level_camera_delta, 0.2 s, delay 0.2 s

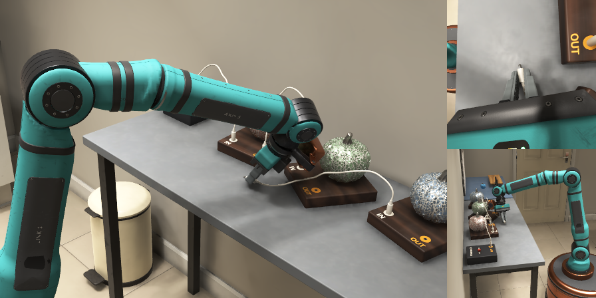R 100 746 1220, -43 86 27, 53 0 85, 12. Camera 1624, 2 48 88, 100 -3 0

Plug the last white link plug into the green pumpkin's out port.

R526437491479479458488
